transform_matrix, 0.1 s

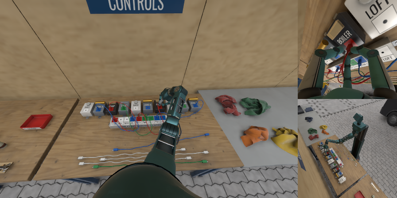R 635 -199 107, 14 32 -94, -98 -12 -18, 21, tips 0 -20 152, 16 9 151, -15 9 152. Base. Camera 110 -13 721, 69 -11 -72, -16 -99 0
matrix: 0.168 -0.976 0.139 0.635 -0.940 -0.116 0.320 -0.199 -0.296 -0.184 -0.937 0.107; gripper: 0.021; thumb: 0.000 -0.020 0.152; index: 0.016 0.009 0.151; middle: -0.015 0.009 0.152
base: 0.000 0.000 0.000

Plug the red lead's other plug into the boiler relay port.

matrix: 0.168 -0.976 0.139 0.633 -0.941 -0.116 0.319 -0.200 -0.295 -0.184 -0.937 0.116; gripper: 0.031; thumb: 0.000 -0.022 0.152; index: 0.019 0.011 0.153; middle: -0.022 0.013 0.153
